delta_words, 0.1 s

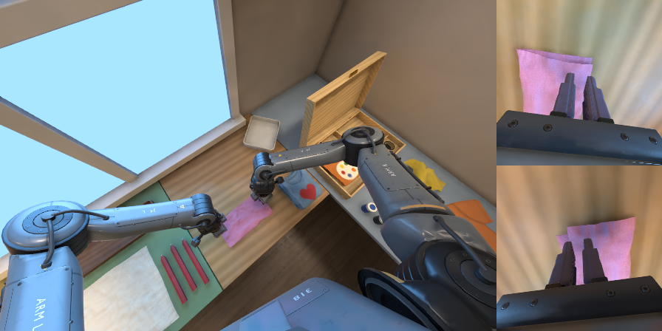R 54 780 177, 0 100 1, 61 1 -79, 15. L -130 780 49, -1 100 0, -61 -1 79, 16. Base. Head -25 67. Camera 846, 0 92 40, 100 0 0

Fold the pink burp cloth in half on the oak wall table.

R left 1 down 2 away 2 tipaway 0 L left 3 down 3 away 3 tipaway 0 close 3 B500500500
